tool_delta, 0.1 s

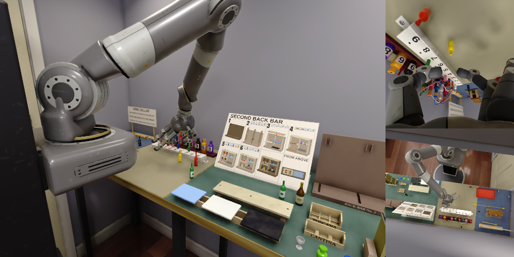R -65 314 936, -16 92 35, -91 0 -41, 30, tips 0 -28 158, 30 125 157, 0 25 161, -30 122 159. Base. Camera 1275, 0 25 97, 100 -1 0

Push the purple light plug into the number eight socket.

R520504508499505500501t500500500i500500500m500500500r500503497 B500500500
